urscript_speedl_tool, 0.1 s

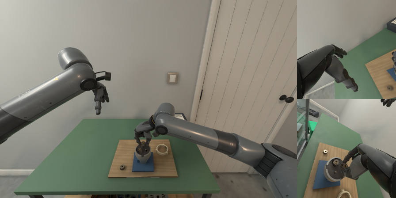R -29 427 416, 0 100 0, -89 0 46, 9, tips 16 27 123, 25 61 125, 6 45 64, -14 42 57. L -215 225 441, 0 100 0, 12 0 -99, 96, tips 17 13 122, 29 -106 123, 6 -107 125, -18 -107 121. Base. Camera 564, 0 40 92, 100 0 0

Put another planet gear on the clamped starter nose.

speedl(in_tool([-0.005, 0.003, 0.016, -0.04, 0.02, -0.04]), a=5) # right
rq_move(255) # right
set_thumb([0.000, 0.000, 0.000]) # right
set_index([0.000, 0.000, 0.000]) # right
set_middle([0.000, 0.000, 0.000]) # right
set_ring([0.000, 0.000, 0.000]) # right
speedl(in_tool([0.000, 0.000, 0.000, 0.00, 0.00, 0.00]), a=5) # left
rq_move(0) # left
set_thumb([0.000, 0.000, 0.000]) # left
set_index([0.000, 0.000, 0.000]) # left
set_middle([0.000, 0.000, 0.000]) # left
set_ring([0.000, 0.000, 0.000]) # left
set_base([0.000, 0.000, 0.00])
